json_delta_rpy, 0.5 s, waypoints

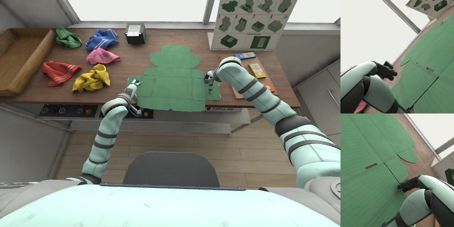R 560 -194 778, -12 -1 -99, 99 10 -12, 81, tips 13 -10 103, 18 91 103, 2 97 104. L 495 183 793, 46 -6 -89, -88 12 -46, 81, tips 10 13 102, 18 -89 104, 3 -90 105. Base. Head 2 55. Camera 153 1 1293, 41 2 -91, 3 -100 -1

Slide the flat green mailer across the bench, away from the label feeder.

{"right": {"position": {"x": 2.9, "y": 0.9, "z": -3.3}, "rotation": {"roll": -0.1, "pitch": 1.1, "yaw": -0.1}, "thumb": {"thumb_x": -0.1, "thumb_y": 0.2, "thumb_z": 0.0}, "index": {"index_x": 0.0, "index_y": -2.4, "index_z": 0.8}, "middle": {"middle_x": 1.6, "middle_y": -10.3, "middle_z": 2.0}}, "left": {"position": {"x": 3.6, "y": 0.7, "z": -4.6}, "rotation": {"roll": -0.3, "pitch": -0.5, "yaw": 0.2}, "thumb": {"thumb_x": 6.4, "thumb_y": 3.8, "thumb_z": -1.5}, "index": {"index_x": 0.1, "index_y": 0.1, "index_z": 0.0}, "middle": {"middle_x": 0.0, "middle_y": 0.1, "middle_z": 0.0}}, "base": {"forward": -31.4, "left": -14.3, "turn_left": 0.0}}
